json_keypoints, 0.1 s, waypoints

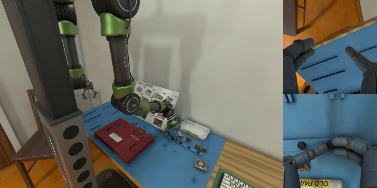R 407 -324 9, 0 -8 -100, -1 100 -8, 8, tips 0 -13 129, 12 12 130, -12 13 131. L 267 495 107, 0 1 -100, 86 -50 0, 61, tips 0 39 146, 12 -38 147, -12 -38 147. Base. Camera -245 -626 652, 68 61 -41, 67 -74 0
{"right": {"points": [407.0, -314.0, 128.5, 407.4, -337.7, 10.0, 407.1, -309.4, 7.7], "thumb": [0.0, -13.0, 129.2], "index": [11.5, 12.2, 130.4], "middle": [-11.5, 12.7, 130.5]}, "left": {"points": [267.3, 493.9, 226.7, 302.1, 474.4, 106.5, 232.2, 515.1, 106.9], "thumb": [0.0, 39.5, 145.8], "index": [11.5, -38.5, 147.0], "middle": [-11.5, -38.4, 146.9]}, "base": [0.0, 0.0, 0.000]}

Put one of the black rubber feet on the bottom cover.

{"right": {"points": [406.8, -314.8, 129.2, 407.1, -334.2, 10.4, 407.2, -314.2, 8.8], "thumb": [0.0, -8.0, 129.2], "index": [11.5, 7.2, 130.4], "middle": [-11.5, 7.7, 130.5]}, "left": {"points": [268.3, 495.0, 226.4, 302.5, 475.5, 106.1, 233.2, 516.2, 106.7], "index": [11.5, -38.6, 146.9], "middle": [-11.5, -38.5, 146.8]}, "base": [-0.1, 0.1, 0.000]}
